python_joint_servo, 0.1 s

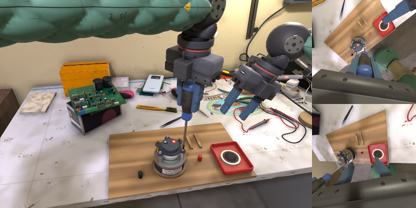R joints 121 77 -110 123 111 -72 65, 627 -363 923, 15 40 -91, -33 -84 -42, 60. L joints 116 9 -97 96 -65 85 11, 646 -208 995, 0 0 -100, -96 -27 0, 29. Torso joints 452. Camera 342 65 1261, 71 -43 -56, -52 -86 1
right.servo_j([2.111, 1.351, -1.924, 2.143, 1.936, -1.256, 1.131])
right.gripper.move(0.060)
left.servo_j([2.028, 0.156, -1.688, 1.682, -1.135, 1.484, 0.188])
left.gripper.move(0.029)
torso.move(0.452)

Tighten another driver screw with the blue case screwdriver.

left.servo_j([2.076, 0.153, -1.743, 1.683, -1.086, 1.431, 0.650])
left.gripper.move(0.000)
